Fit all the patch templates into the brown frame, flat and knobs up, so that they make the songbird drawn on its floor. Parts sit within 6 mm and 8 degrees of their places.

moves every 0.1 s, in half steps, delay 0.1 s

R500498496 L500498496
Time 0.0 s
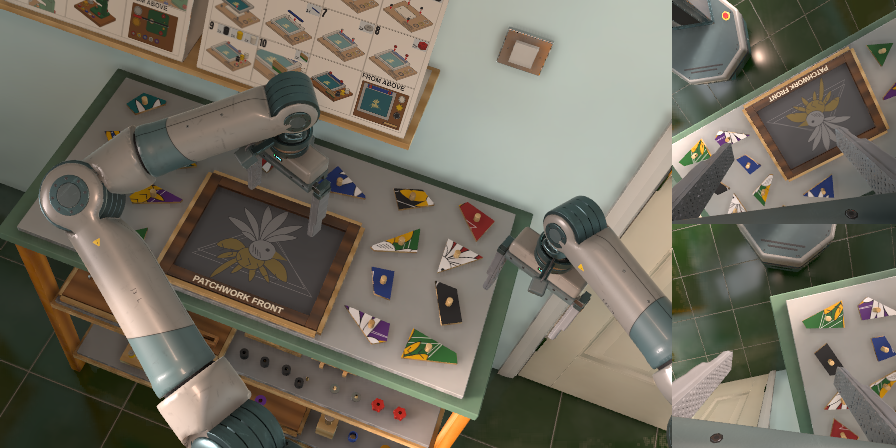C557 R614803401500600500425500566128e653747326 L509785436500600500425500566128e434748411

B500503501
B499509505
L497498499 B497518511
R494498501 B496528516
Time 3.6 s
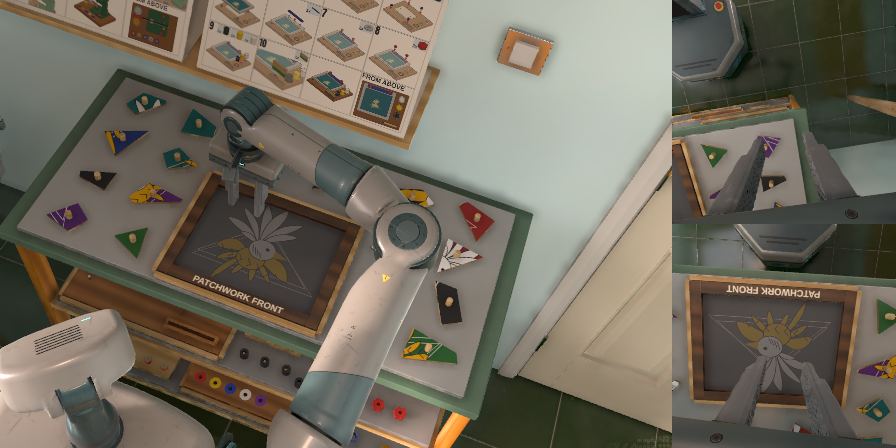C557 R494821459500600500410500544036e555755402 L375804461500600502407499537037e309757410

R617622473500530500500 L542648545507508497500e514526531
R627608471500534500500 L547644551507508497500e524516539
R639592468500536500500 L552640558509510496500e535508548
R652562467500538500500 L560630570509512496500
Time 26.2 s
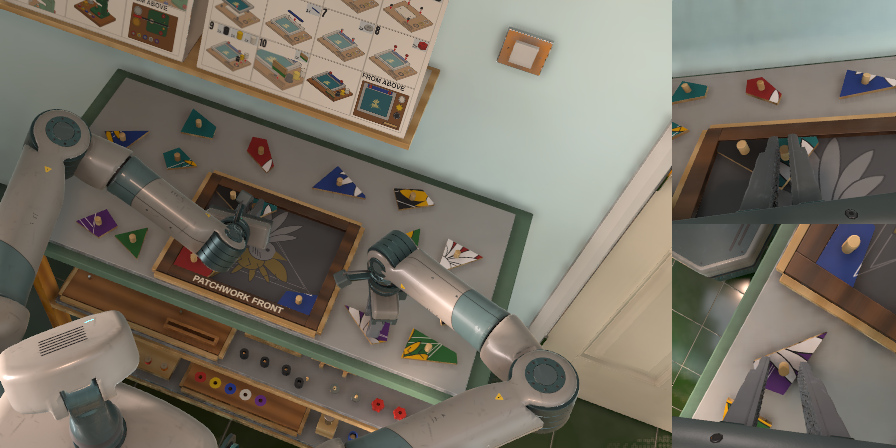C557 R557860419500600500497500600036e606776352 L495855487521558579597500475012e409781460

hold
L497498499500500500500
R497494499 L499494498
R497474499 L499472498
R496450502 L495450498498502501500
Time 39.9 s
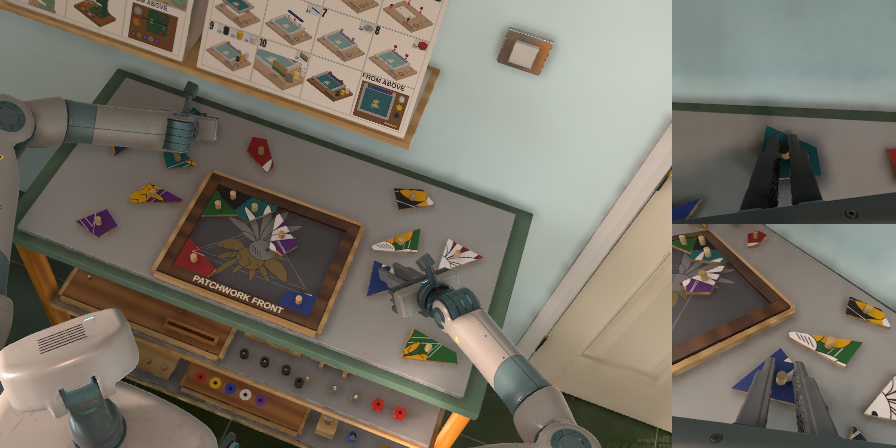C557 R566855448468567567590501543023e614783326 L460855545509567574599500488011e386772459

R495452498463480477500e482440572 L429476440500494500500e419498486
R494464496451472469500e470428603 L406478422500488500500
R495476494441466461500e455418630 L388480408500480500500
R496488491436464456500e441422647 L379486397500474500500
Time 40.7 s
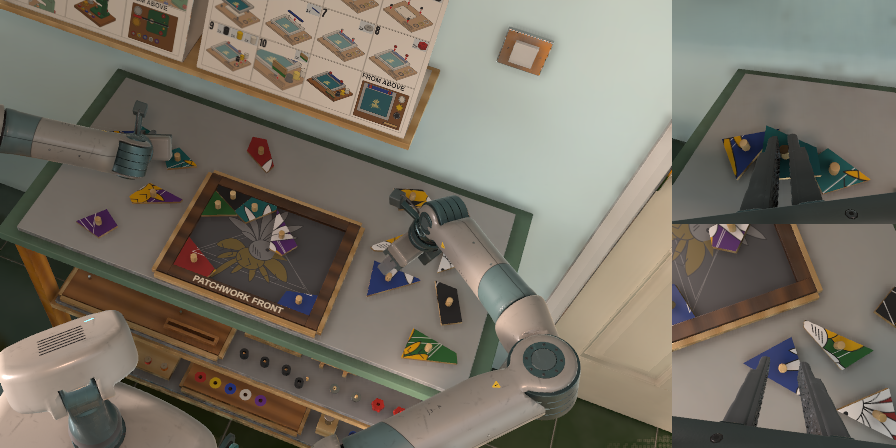C557 R566847447485597517574500567036e602764356 L432848521495567574600499507011e360768453

R506536493460472454500 L405510420499450503500
R504532494470478463500 L427512436499458503500
R505520496482486475500 L453508460
R503510497 L476504476
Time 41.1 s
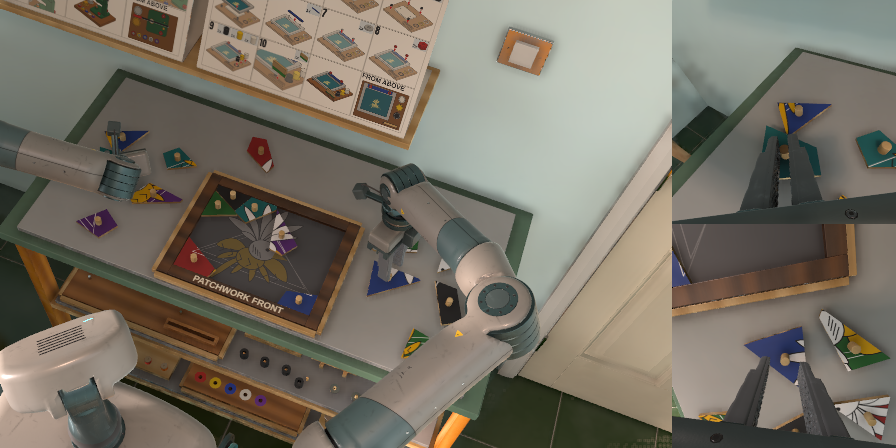C557 R566852447509599492562501579036e589760375 L416849508476567570594500533011e355769451

L491500489500494500500
hold
hold
hold
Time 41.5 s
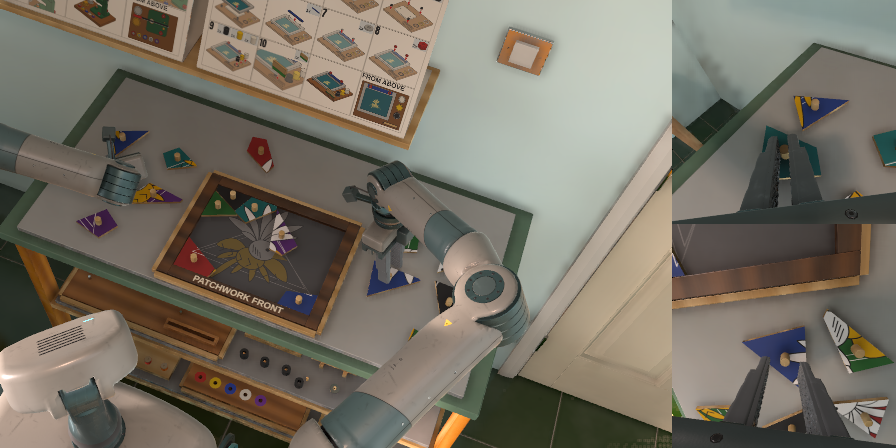C557 R567854446515598489559500581036e587760379 L413850505471567568592500539011e355770451

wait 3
R501500497 L502498499
hold
hold
L501498497
hold
hold
R501504497 L501510497
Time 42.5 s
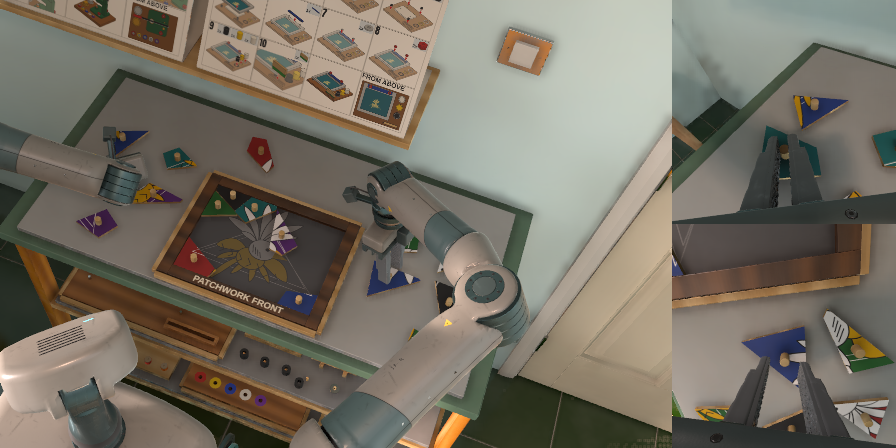C557 R567854446515598489559500581036e587760379 L413850506471567568592500539011e356770451

R501510497 L502520499
R501514497 L502528499
R501516497 L502528499
R501516497 L501524497
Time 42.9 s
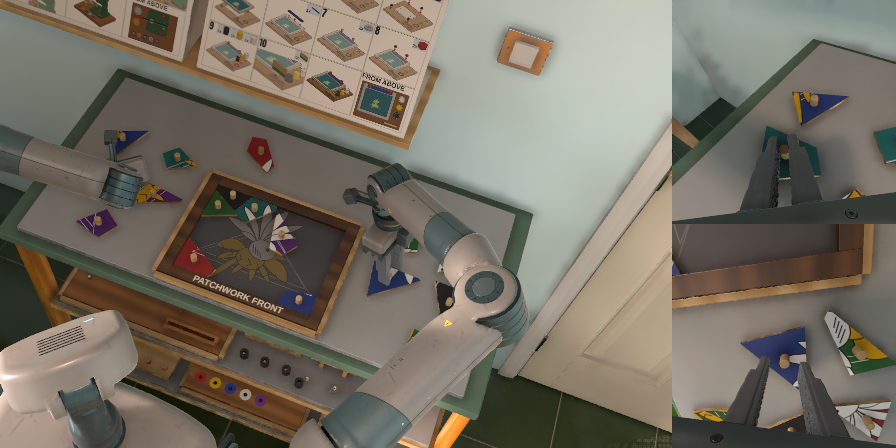C557 R567856446515598489559500581036e587761379 L414854506471567568592500539011e356771452

R501516497 L499518498
R501512497 L499512498
R499508498 L499508498
R499504498
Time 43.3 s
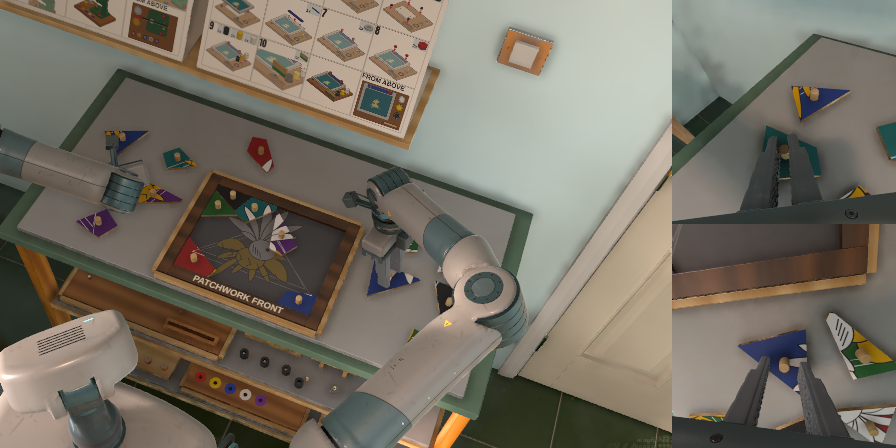C557 R567858446515598489559500581036e587762379 L414857506471567568592500539011e357774453

R499502498500500500464 L499502498500500500512
hold
hold
hold
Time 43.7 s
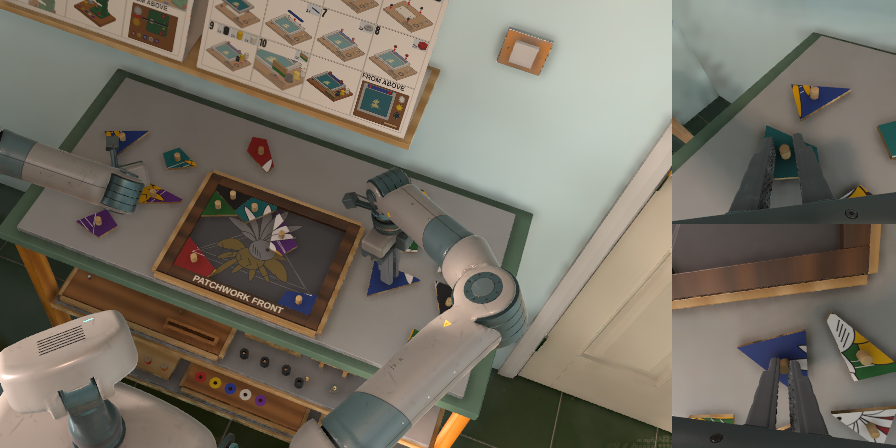C557 R567859446515598489559500581011e587763379 L413857506471567568592500539023e357774453

R501496497 L501494497
R501474497 L501472497
R497450499500498500500 L501450497500498500500
R485438507500480500500 L499442498494496496500e494462492
R472440515500458500500 L498450496484492494513
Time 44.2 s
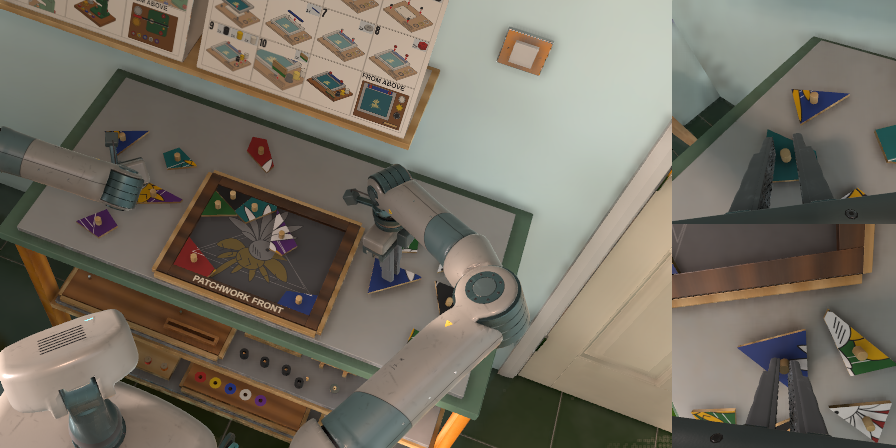C557 R567855446515598489559500581011e587761379 L414853506471567568592500539023e357773452

R451450528500430500500 L499458498473486488500
R437460539500406500500e468480527 L498466496464480483500
R425474549500386500500e467488530 L500474496459476477500
R417484555500374500500e466496533 L499484494455474472500
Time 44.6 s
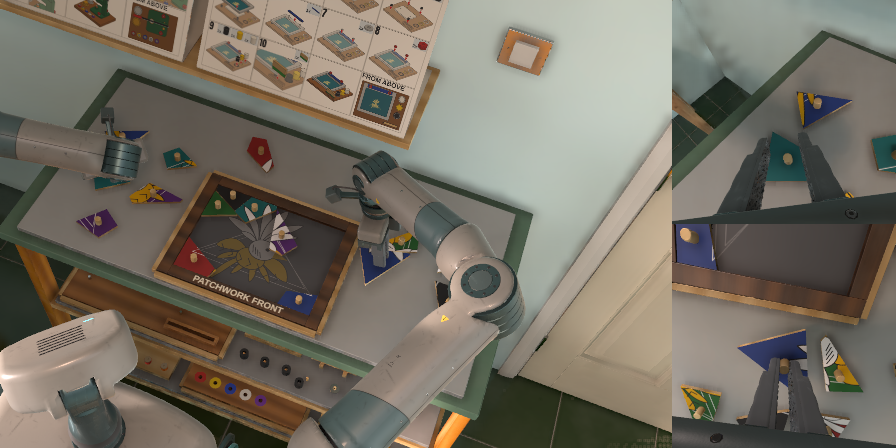C557 R560847451518598495524500597011e584757380 L413847506471578555589501546036e355767451

R411492555502370499500 L501492493453474469500
R409496556502366499500 L503498492452474467500
R409498556502366499500 L505502491454474466500
R409500556500366500500 L505508491456474465500
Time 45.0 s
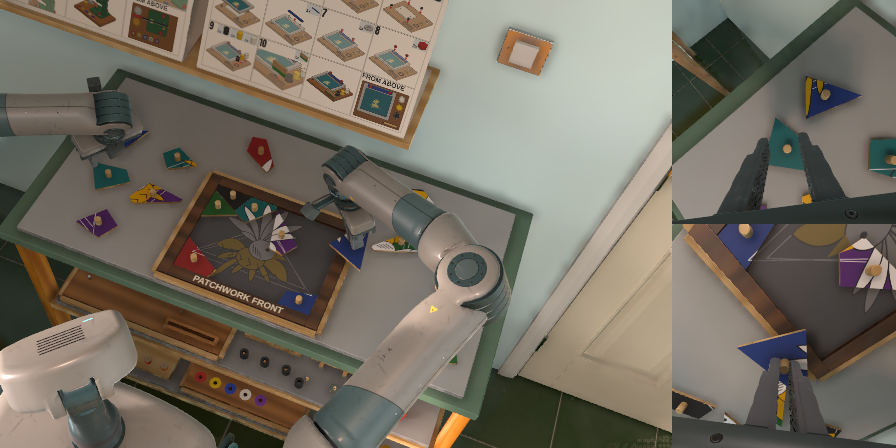C557 R546846460517598508455500589011e580757385 L413846505479593529581500559036e352766449

R409500556500366500500e474526534 L505516491459474463500
R408502554501366502500e474530534 L504522494460474461500
R413508550501372502500e474536534 L504528494463474462500
R422512546503382501500e475542533 L504530494467476465500
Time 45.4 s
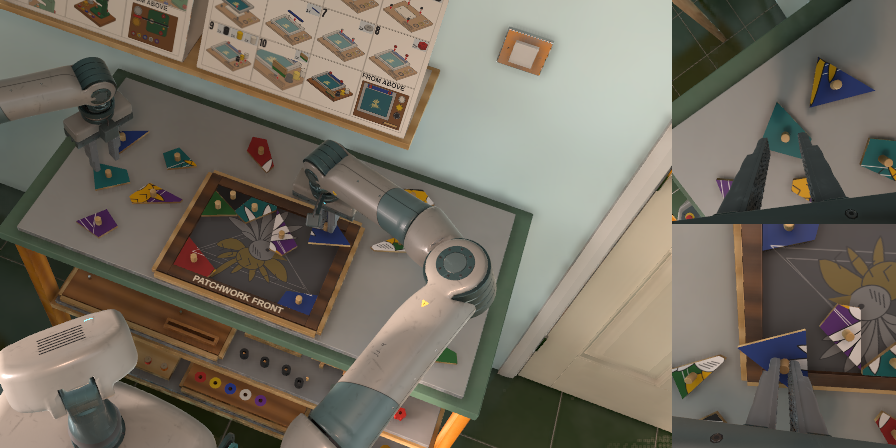C557 R531847470507598517407501536011e576760390 L414849504496600504572500570036e350770449

R434516538503402501500e476542530 L504526494473480470500
R450514529503424501500 L505522496479486477500
R468510517502452499500 L503512497486492484500
R484504507502474499500 L503506497494496492500
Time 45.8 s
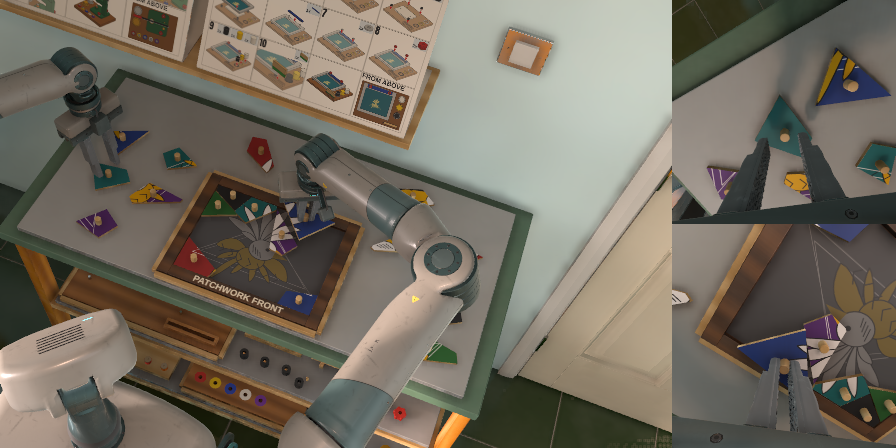C557 R522849476498598519401500488011e572766394 L414853504511599490565500576036e348776449

hold
hold
hold
hold
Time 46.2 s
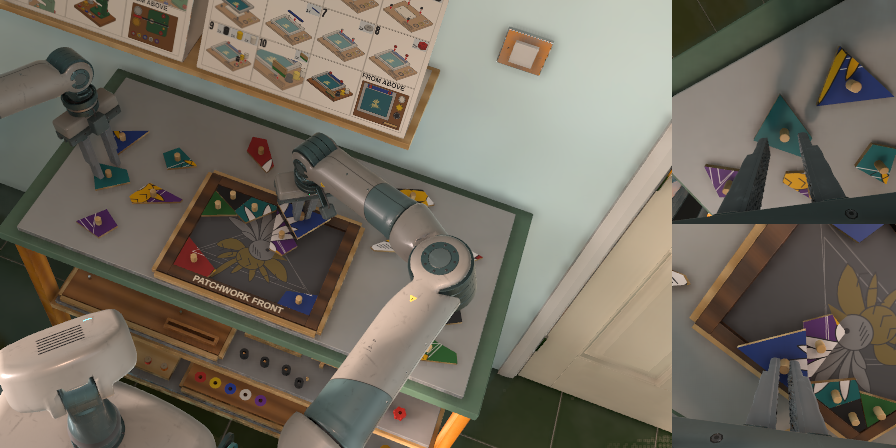C557 R520850477496598519403500477011e571767395 L414854503515598488563500578036e347778449

hold
hold
R503498497
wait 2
R507508492 L501502497
R511520491 L501508497
R511530491498500501500 L502514499
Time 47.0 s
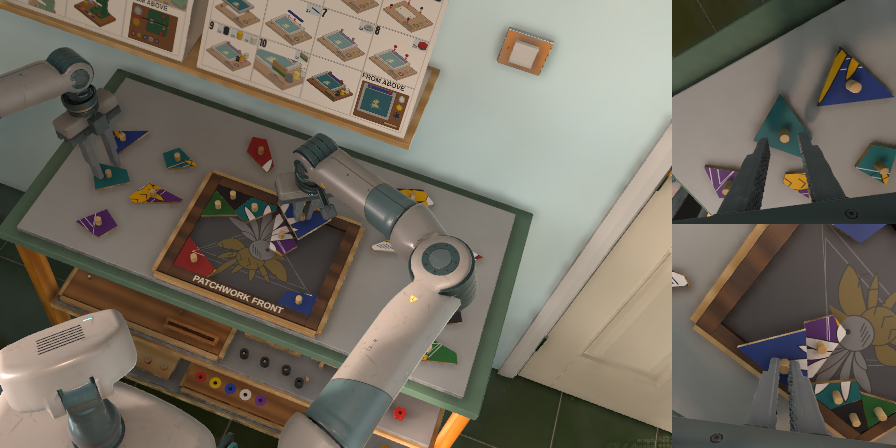C557 R520850476496598519403500477011e572767395 L414855503515598488563500578036e347778449

R508530494 L502514499
R503526497 L502514499
R501520497 L501514497
R495512502 L501510497
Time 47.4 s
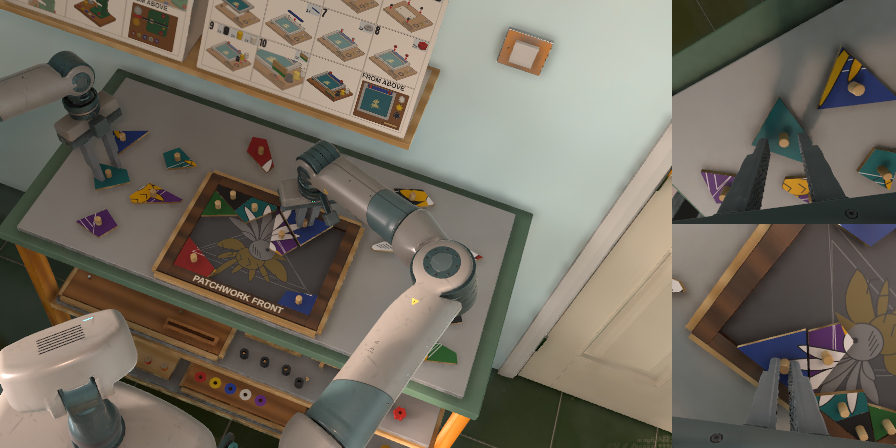C557 R521855476496598518403500477011e573770395 L415857504515598488563500578036e347779449

R492506506 L501508497
R492504506 L503504497
R495502502502500499512 L501502497500500500464
hold
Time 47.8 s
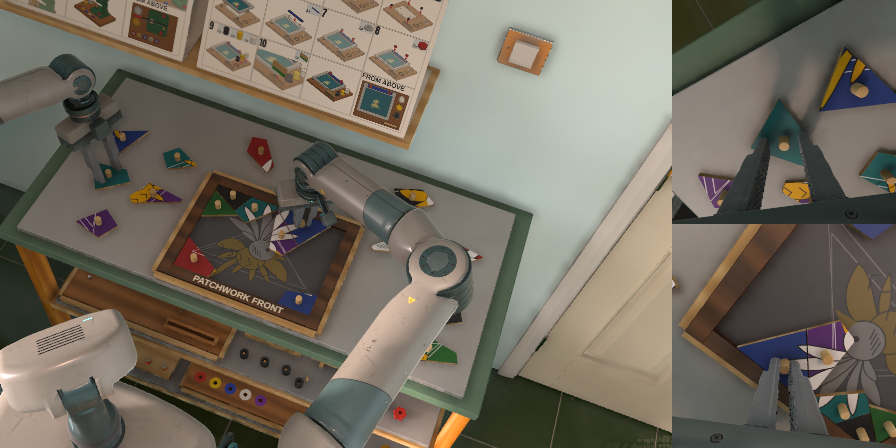C557 R520857477496598518403500477011e571772396 L415859504515598488563500578036e348780449

hold
hold
R501494497 L501494497
R501474497 L501472497
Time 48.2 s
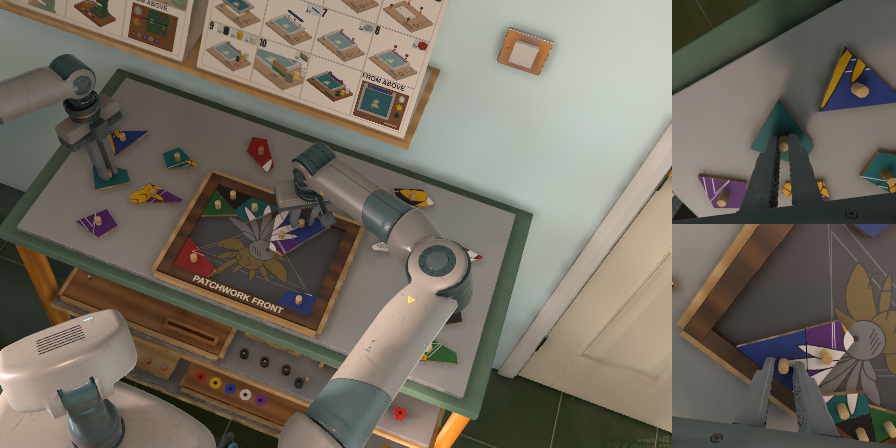C557 R520857477496598519403500477023e571772396 L415859504515598488563500578012e348780449

R505452496501502502500 L505450496500498500500e507474501
R517444488498516501500 L522440490500494500500
R534450478498534501513 L545444482500490500500
R557464466496558500500e520466476 L582450472500484500500
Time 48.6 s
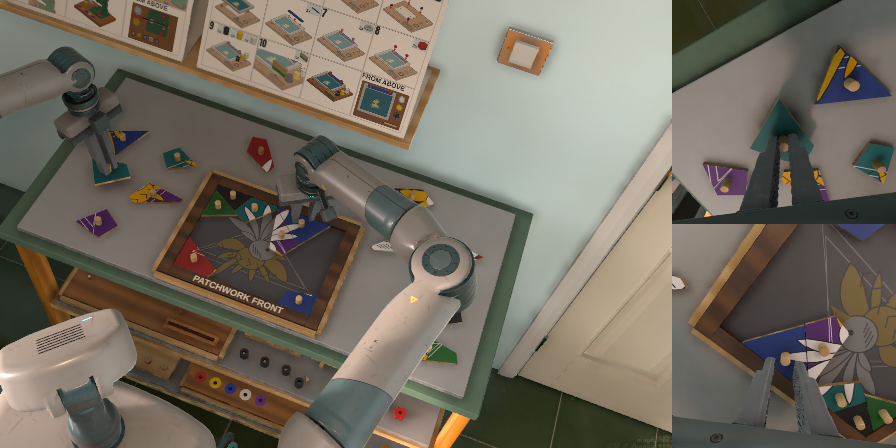C557 R521851476496598518402500481023e572769395 L416853503515598488562500579012e347777449

R575472457496578500500e527464468 L612458465500478500500
R589482449494594501500e530468465 L634470457500474500500
R600488444492604501500e534476463 L648482453500470500500
R603494441493608503500e536484462 L655492450500468500500
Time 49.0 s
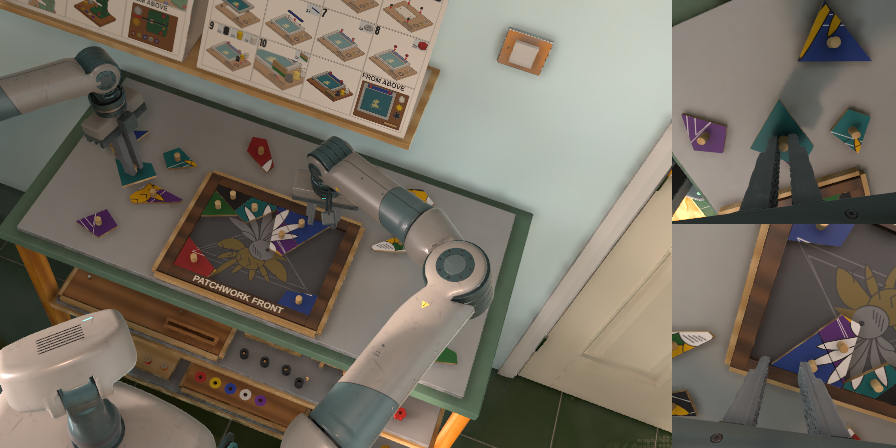C557 R533847470504599516403500522036e576763390 L433847498516598490552500585012e354773451

R603496441494610505500e538486459 L659496448500466500500
R604500438494610505500 L659498448500466500500
R602498439494612505500 L661496448500466500500e616488524
R604500438494612505500 L659496448501466497500e621486520
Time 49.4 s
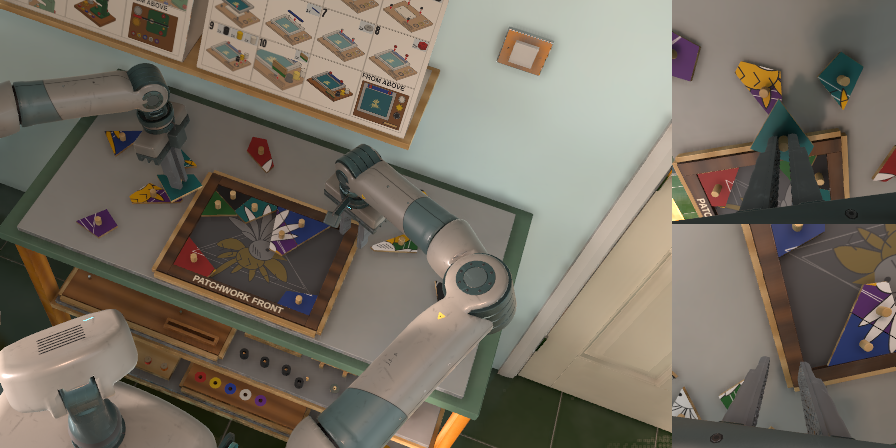C557 R549846461508599509432499574036e583760383 L458847490517598493536501593012e369770456

R602498439496612506500 L659498448501466497500e627486515
R602498439498612505500 L659498448501466497500e634488510
R600498440499612507500 L659498448500466500500e640490503
R601500441501612506500 L657498449500468500500e645490496
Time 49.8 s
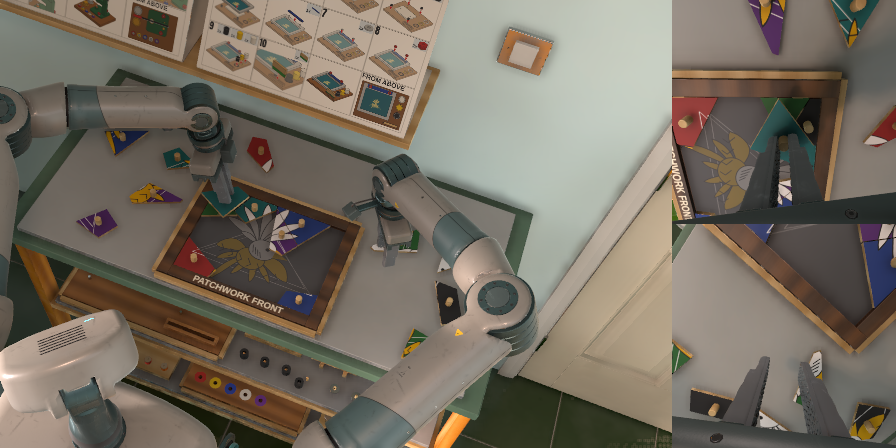C557 R565846452508600501488500599036e590759374 L483846483518598496518500598012e388767459

R601502441501612508500 L657498449500468500500
R601506441502612505500 L657500449501468497500
R598512440502610505500 L654502448501466497500
R592524446502604505500e535516442 L647508451501468497500e645510467
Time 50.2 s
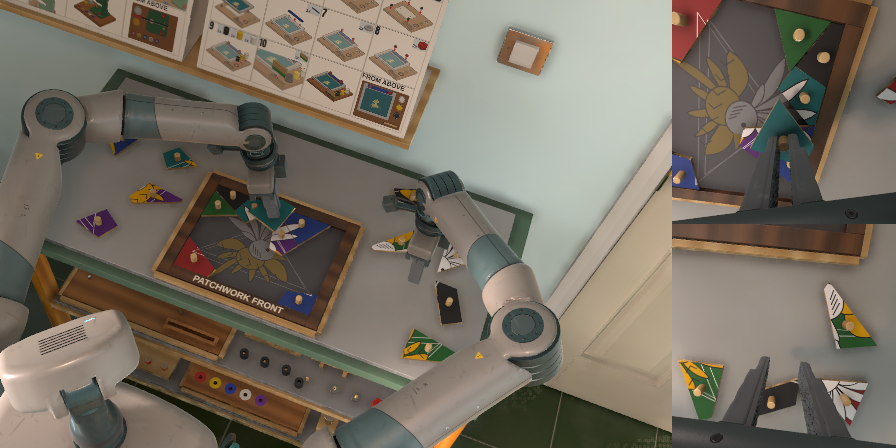C557 R582847442504600499547500588036e597760364 L509847475518598499500501600012e411766457

R583534450504594505500 L633514455502470499500e639512462
R570536460503578503500 L611516463502476499500e617514463
R553530467503560501500 L584514471502482499500
R530518480503538501500 L552508483
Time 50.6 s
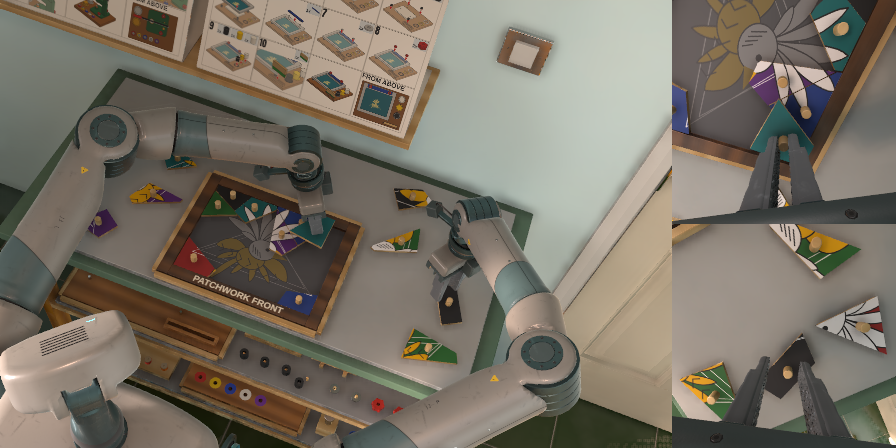C557 R595853435500600500584500554036e603762354 L530849468518598503484500599012e432767452

R515508489 L525502491501494497500
R503502497500508500500
R499498498
hold
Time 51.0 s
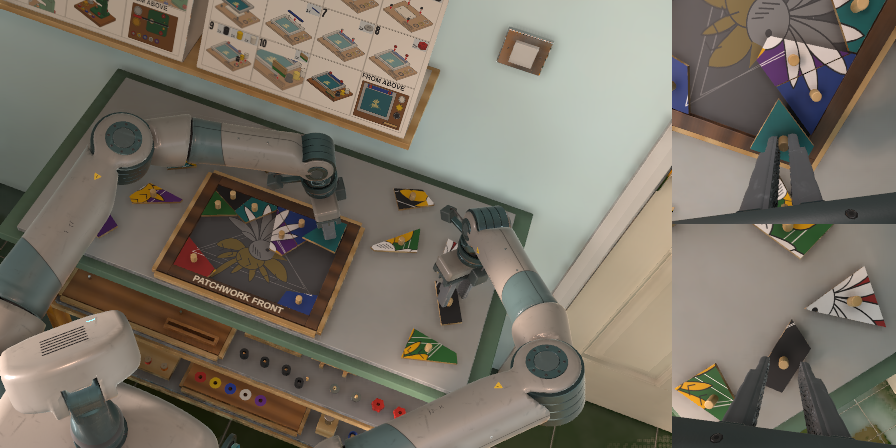C557 R598855433500600500590500543036e605764351 L535850467519598504480500598012e439768450

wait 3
R496496500 L496498500
R494496501
hold
hold
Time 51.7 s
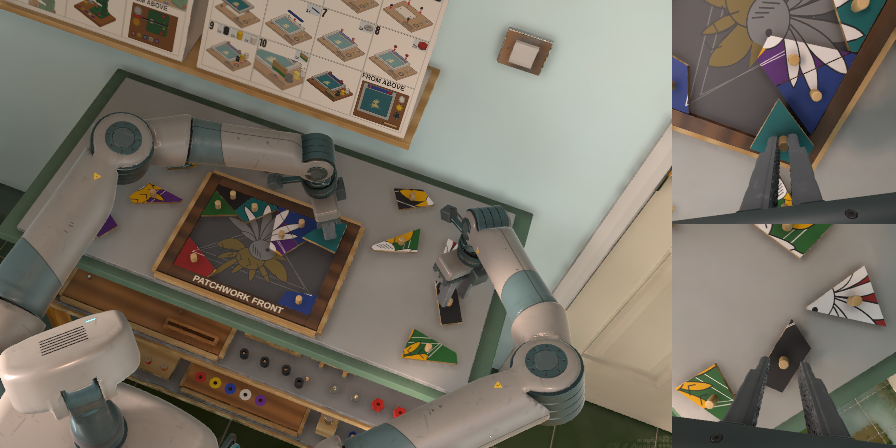C557 R598855433500600500590500543036e604763351 L535850467519598504480500598012e439768450

hold
hold
R499504498 L493508494
R499510498 L492520493
R499514498 L492530493
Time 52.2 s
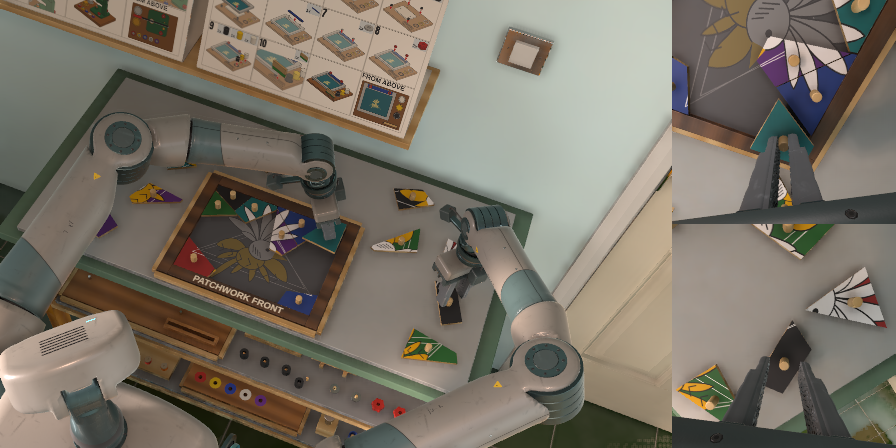C557 R598855433500600500590500543036e604764351 L534851466519598504481500598012e439768450

R499516498 L495530494
R499514498 L496526495
R499514498 L497518497
R497510499 L499512503
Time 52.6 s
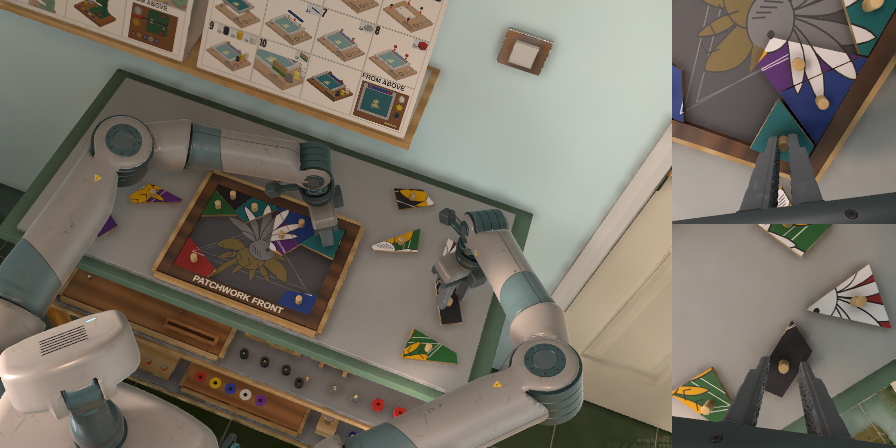C557 R598858433500600500590500543036e605765352 L534855466519598504480500598012e438771450

R497508497 L503506507
R497504499 L503504507
R497502499502500499463 L502502504500500500511
R497500499
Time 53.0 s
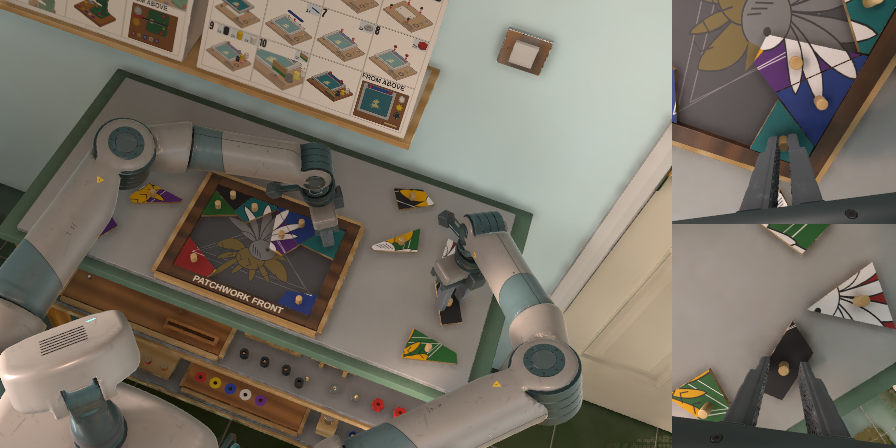C557 R598859433500600500590500543036e605766352 L534857467519598503481500598014e439772450

hold
hold
R497494499 L497494499
R497474499 L497474499
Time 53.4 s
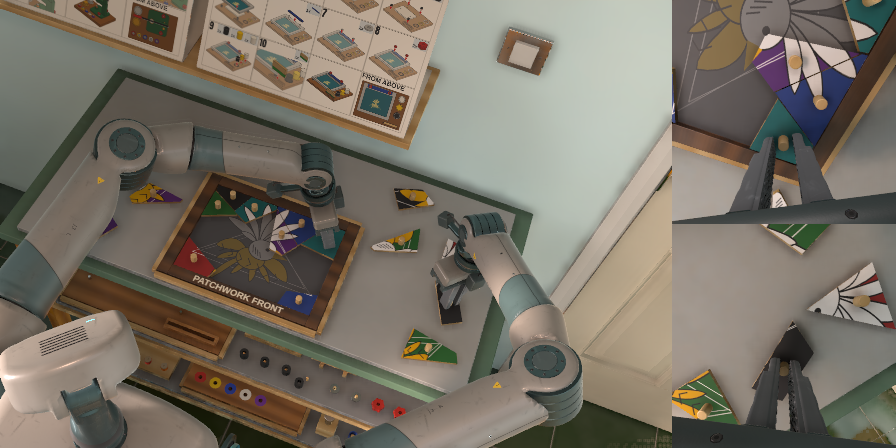C557 R598860433500600501590500543011e605766352 L535857467519598504481500598023e439773450

R496450500 L495450498e505474496
R486444502499494498500 L474444501501500502500e485464500
R471450504497488499500 L448450501499500503513e465464509
R450458511497480499500 L412462504499500503500e428466521
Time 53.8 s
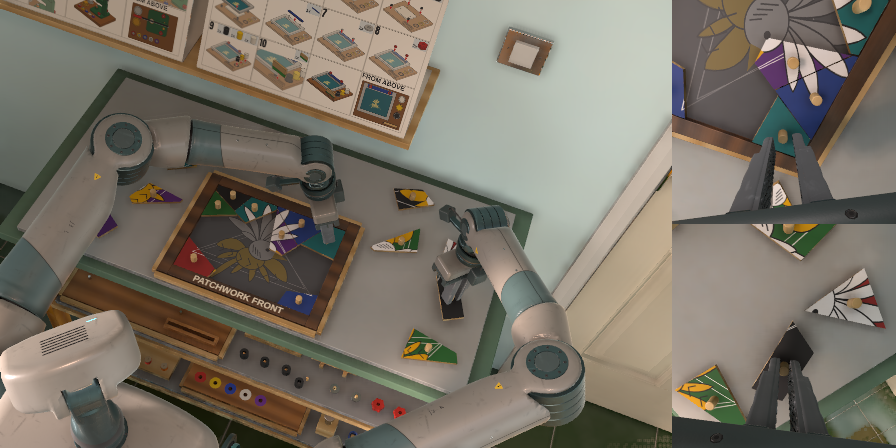C557 R597853434500600501590500545011e605764351 L533851467518598504481500598023e438769450

R434462519500474500500 L383472504498500505500e405470527
R418466524500468500500 L360480506498500505500e382470529
R410472525500464500500 L346488504499500507500e374476526
R404484526500462500500 L340494504497500508500e369480521
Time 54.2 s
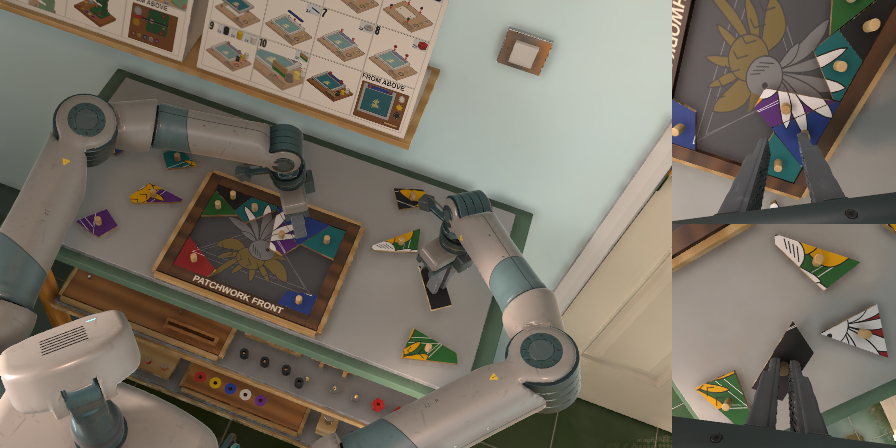C557 R587848437500600500582500557011e602760354 L515847468516599503481500598036e424763454

R402492526500460500500 L337498503497500508500e369484515
R400496527501460502500 L336498506497500508500
R400498527501460502500 L335500504497500508500
R400498527501460502500e463494558 L335500504497500508500
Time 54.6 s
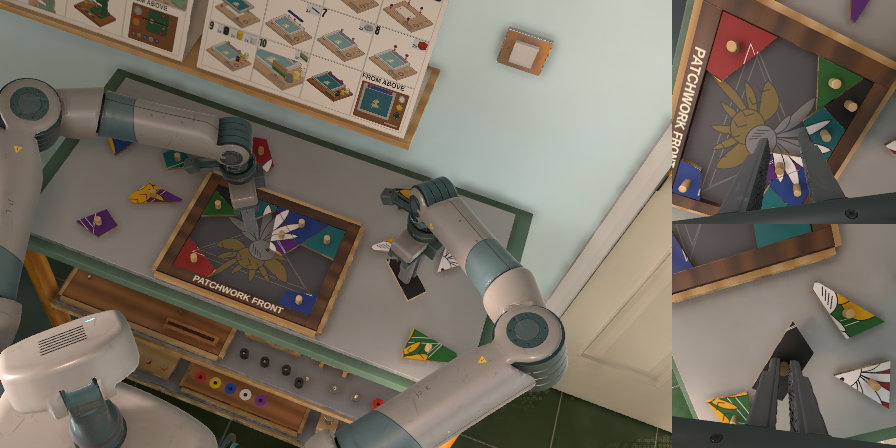C557 R572847441500600500568500573011e598758361 L490847469512599503480500598036e402759457

R400498527500460500500 L335500504498500510500
R400496527500460500500 L336500506498500510500e372498483
R400498527500460500500 L338500505498500510500e371498477
R400500527501458502500 L338498505497500508500e372500470
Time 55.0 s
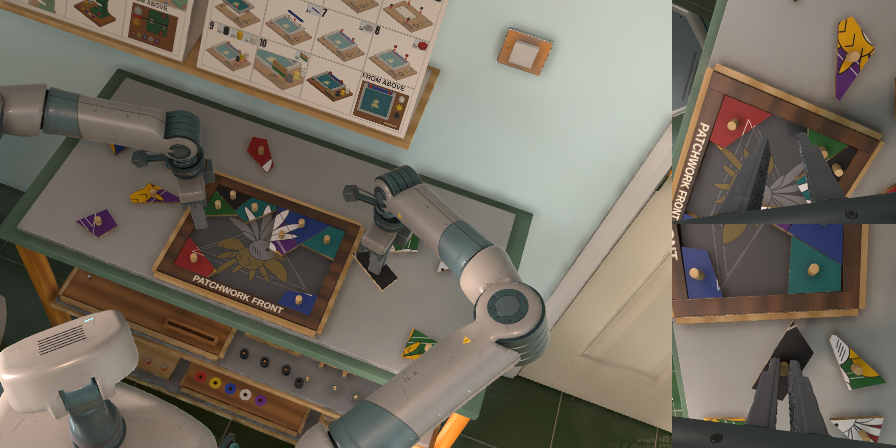C557 R556847446500600500550500586011e592757370 L464847470508600502480500598036e380759456

R402502526501458502500 L337500503497500508500
R403504528501460502500 L340506504497500508500
R405508527500460500500 L341514503498500510500
R409512526500462500500 L352526503e395524457
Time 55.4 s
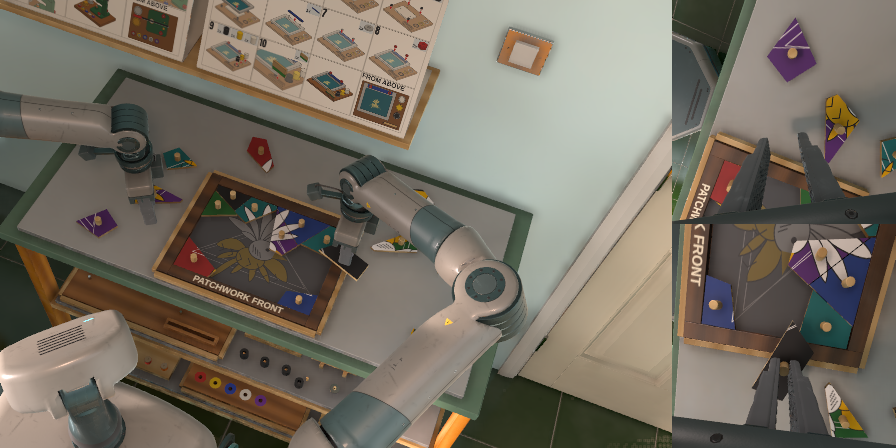C557 R541847451500600500529500596011e585757379 L439847472505600501480500598036e358759450

R416514523502466499500 L366534503499500507500
R431512518503472501500 L391536501
R447508513503478501500 L417530500500500504500
R467506508501486502500 L449520499500500504500
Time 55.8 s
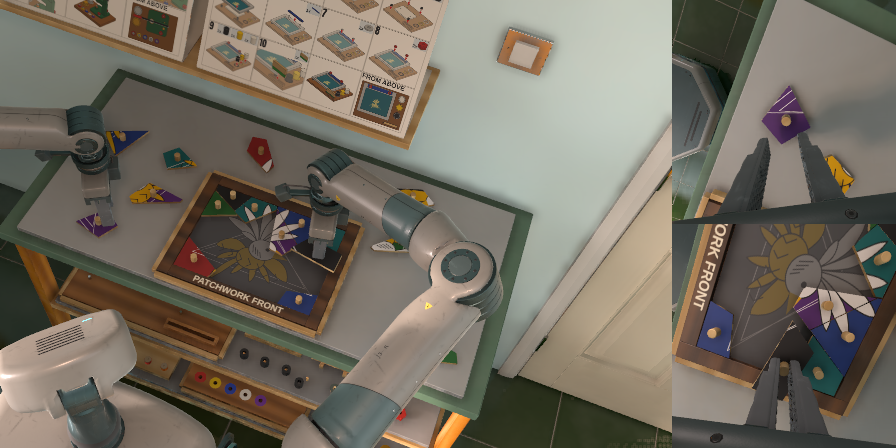C557 R528849454500600500512500599011e578759388 L418853473502600500481500598036e341763443

hold
L490502498
hold
hold
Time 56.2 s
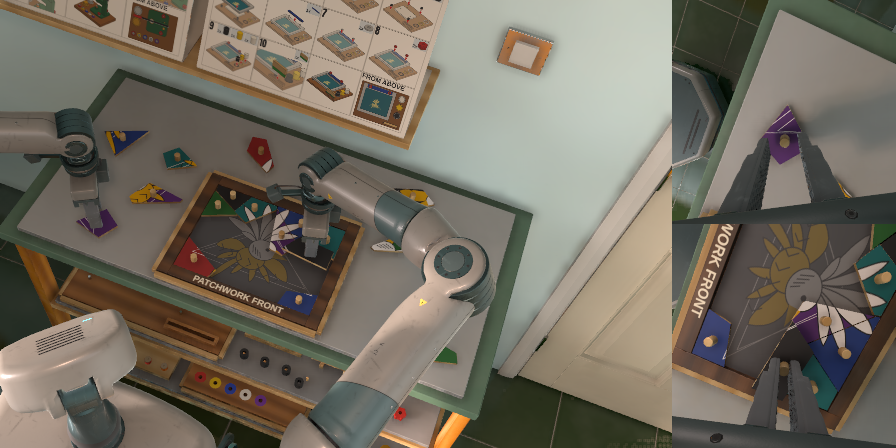C557 R525850456499600500507500600011e575760390 L413855473500600500481500598036e337765441

hold
L501498497
hold
R503498497 L505498498
R505498496
hold
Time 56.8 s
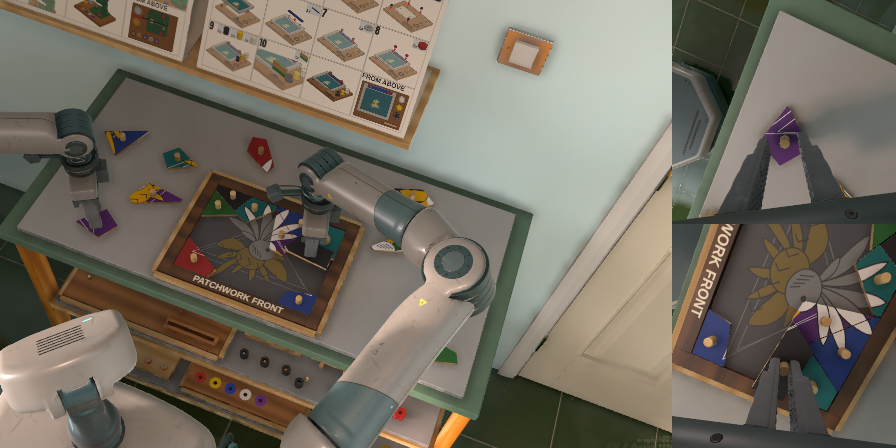C557 R525850456499600500507500600011e575760390 L413855473500600500480500598036e337766441

L503498497
hold
hold
R499510494499500498500
R497522488e494506507
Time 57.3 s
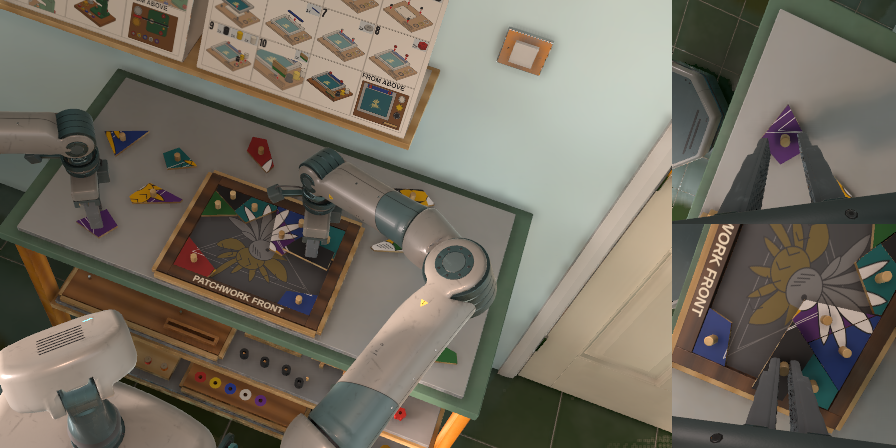C557 R525850455499600500507500600011e576760390 L413855473500600500480500598036e337766441

R495532489
R496530491
R498526495
R501520497
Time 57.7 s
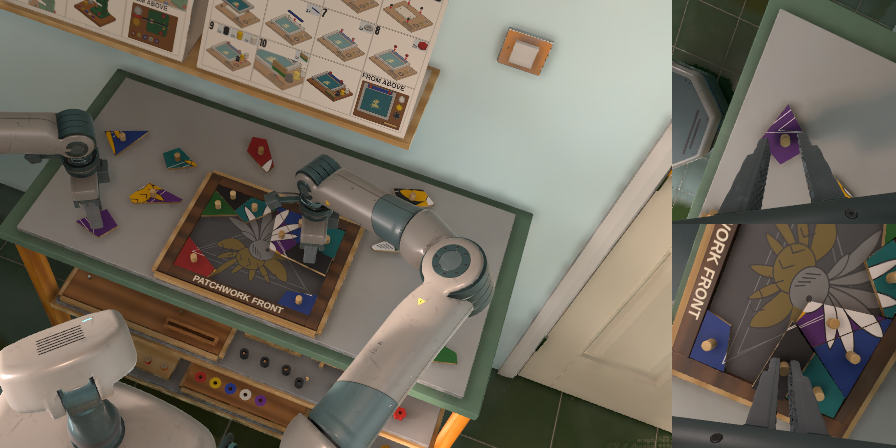C557 R525855454500600500507500600011e575761391 L413855473500600500480500598036e337765441

R504514500
R507508506
R508502507
R507500506
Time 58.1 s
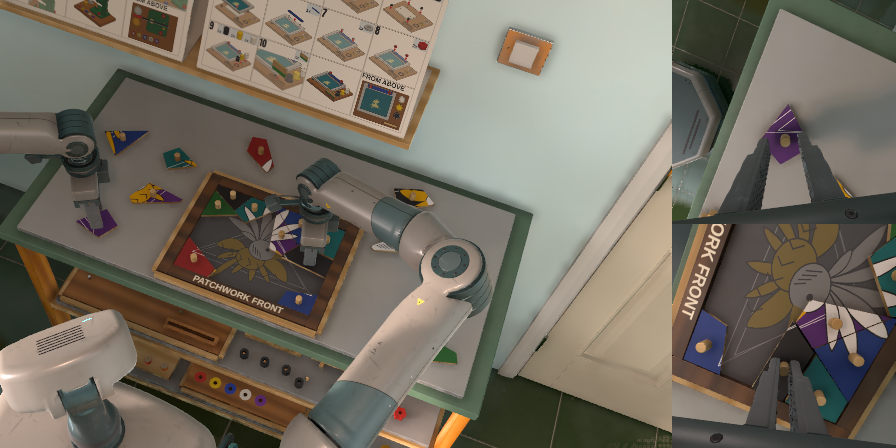C557 R525857455500600500507500600011e575763391 L413855473500600500480500598036e337765441

hold
R503500501500500500512
hold
hold
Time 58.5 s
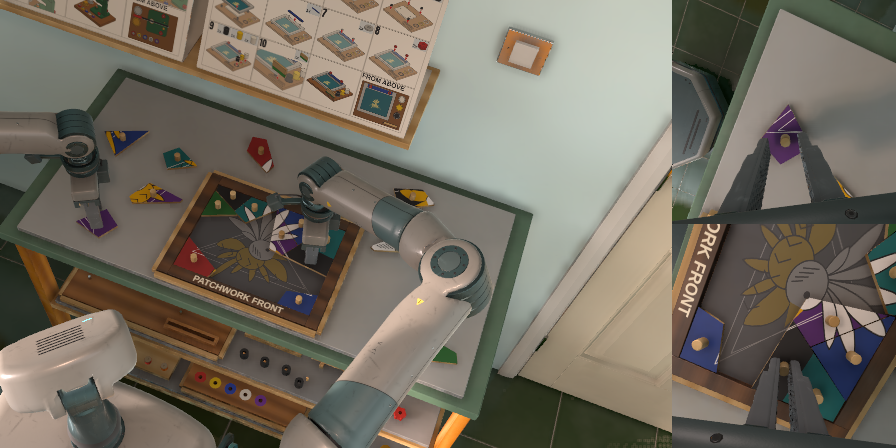C557 R526858456500600500507500600023e575763391 L413855473500600500480500598036e337765441

hold
R501494497
R501474497
R500452500501502502500
R495444509501514508500
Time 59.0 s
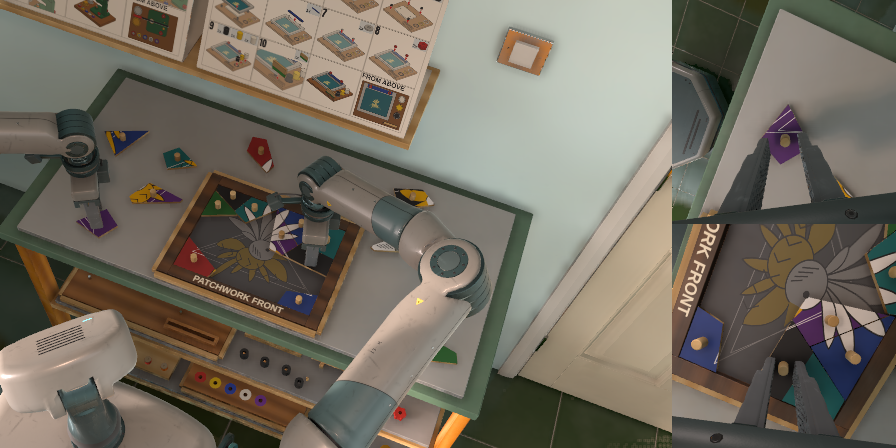C557 R526857456500600499507500600023e575763391 L413855473500600500480500598036e337765441

R488450523504530518513
R479462542506550528500
R472472561512566536500e516516491
R466482577517578543500e518524492
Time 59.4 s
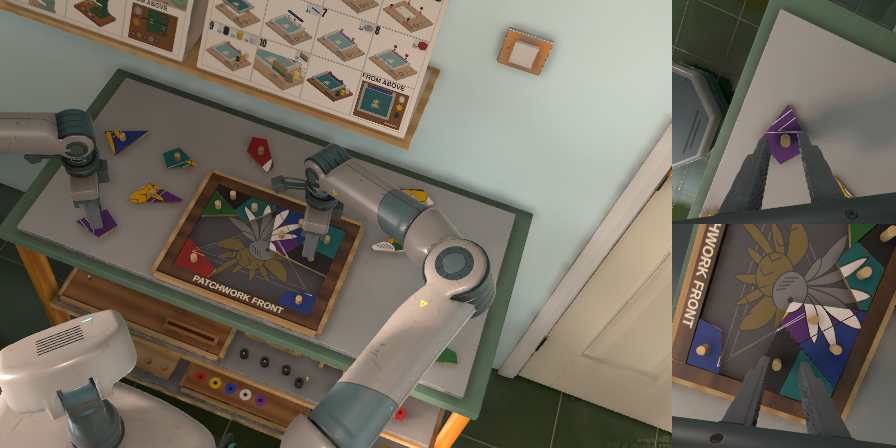C557 R524849459493600502520500598036e576761390 L413855473500600500480500598036e337765441

R462492587522586545500e518526492
R459498595529588544500
R458502602533586540500
R460502601536580532500
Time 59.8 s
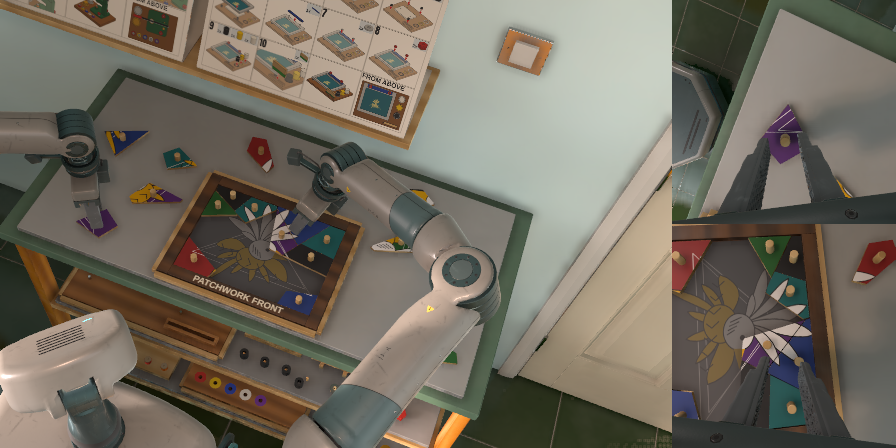C557 R518848472475595519560500580036e579764388 L413855473500600500480500598036e337765441

R459502599536574527500
R457500598536568521500e464516536
R451498605537564519500e458552548
R449500615535562515500e444576560
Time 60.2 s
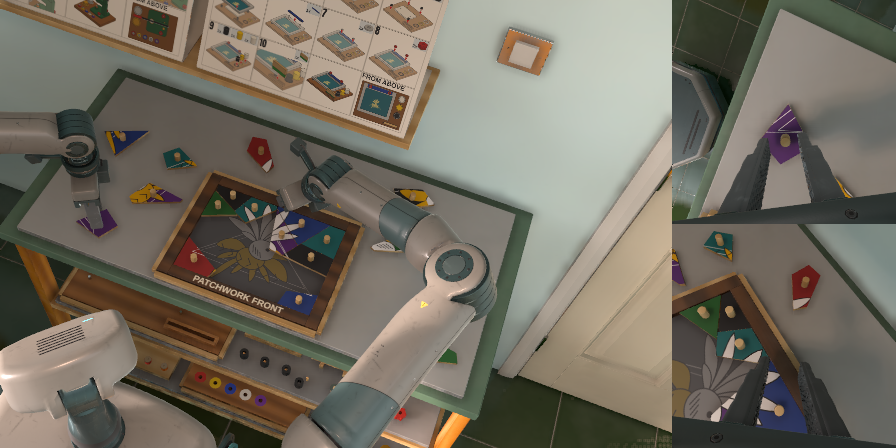C557 R513848489476585547588499547036e576764391 L413855473500600500480500598036e337765441

R446502628536558512500e419582574
R444506635532550508500e396574580
R445512630526540504500
R450516617519528503500
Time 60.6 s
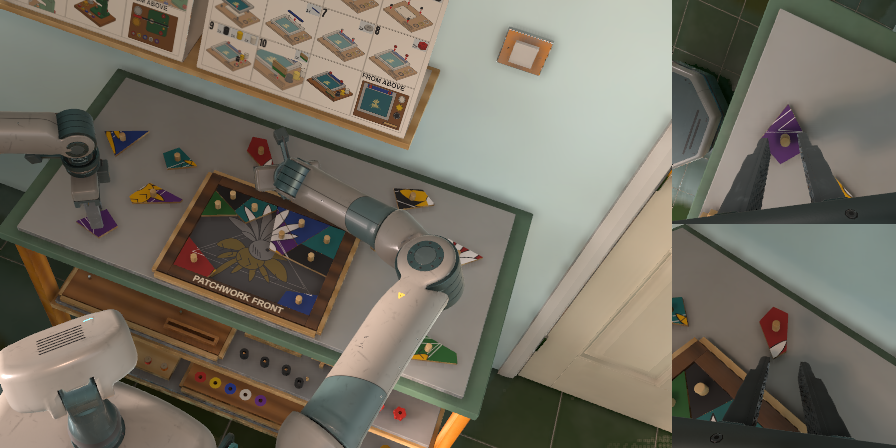C557 R505849508489574567599500517036e565775401 L413855473500600500480500598036e337765441

R459516595513518501500
R470510570
R481504541
hold
